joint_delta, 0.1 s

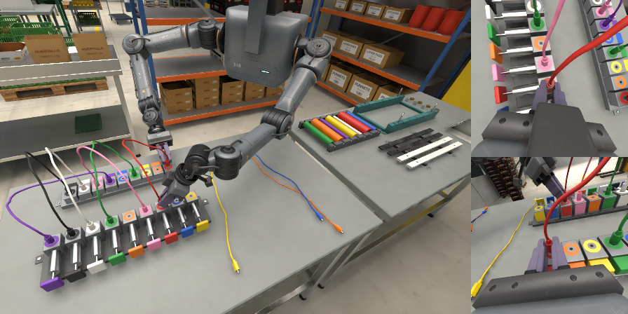R joints 73 60 -118 106 17 4 -112, 531 -154 75, 57 75 -34, 80 -60 0, 14. L joints 53 -6 -10 44 -58 -56 15, 701 -26 88, 31 -48 -82, -84 -54 0, 14. Torso joints 447. Base. Camera 1027 341 678, -70 -29 -65, -43 90 7

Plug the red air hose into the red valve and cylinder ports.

R498499498501495496500486 L496500499498498496502486 T499 B500500500
